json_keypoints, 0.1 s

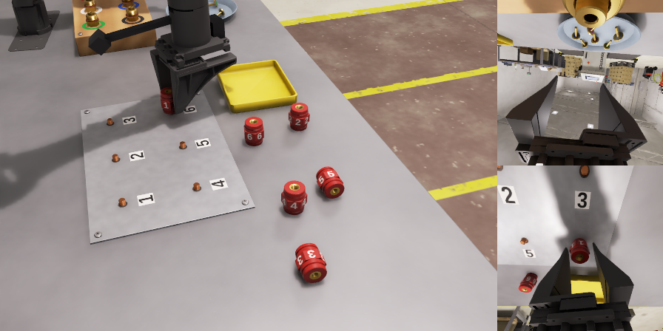R 348 -74 26, 0 2 -100, -42 91 2, 43. L 358 296 106, 89 -6 -46, 10 99 7, 75. Camera 395 -759 435, 8 78 -63, 99 -12 -2
{"right": {"points": [347.8, -76.0, 145.6, 361.3, -102.5, 25.1, 334.5, -45.3, 26.1]}, "left": {"points": [252.1, 303.3, 161.6, 363.4, 343.0, 109.6, 353.5, 248.8, 103.3]}}

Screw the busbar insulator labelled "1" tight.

{"right": {"points": [348.3, -76.2, 145.2, 372.8, -93.9, 24.9, 323.8, -54.2, 25.6]}, "left": {"points": [252.2, 303.4, 161.6, 363.5, 343.0, 109.6, 353.5, 248.8, 103.3]}}
